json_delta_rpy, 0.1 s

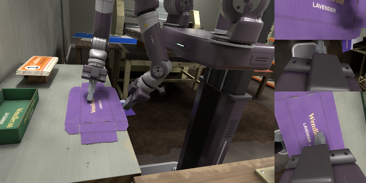R 447 -25 19, 20 49 -85, 98 -9 18, 0. L 303 9 -6, 39 -34 -85, -14 -94 31, 0. Base. Camera 472 640 357, -28 -87 -41, -96 26 11

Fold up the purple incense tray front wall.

{"right": {"position": {"x": 0.1, "y": -0.6, "z": -2.1}}, "left": {"position": {"x": 3.6, "y": -0.3, "z": 1.3}}}
